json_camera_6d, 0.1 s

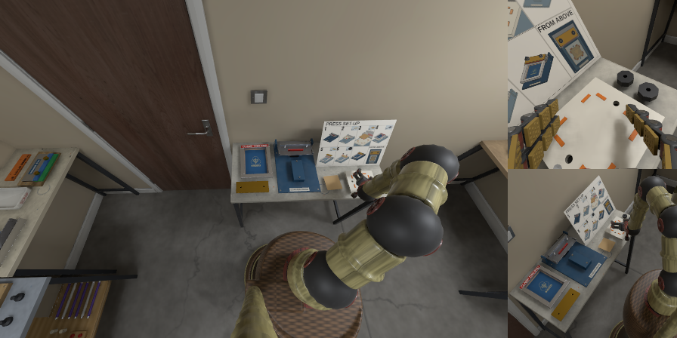R 669 55 1092, 49 -20 85, 70 67 -25, 99. Base. Camera 1898, 0 -49 -87
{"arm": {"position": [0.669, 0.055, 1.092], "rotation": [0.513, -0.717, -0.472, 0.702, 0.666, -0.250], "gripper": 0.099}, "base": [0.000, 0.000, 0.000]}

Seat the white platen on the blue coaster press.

{"arm": {"position": [0.669, 0.063, 1.107], "rotation": [0.511, -0.718, -0.472, 0.703, 0.666, -0.250], "gripper": 0.086}, "base": [0.000, 0.000, 0.000]}
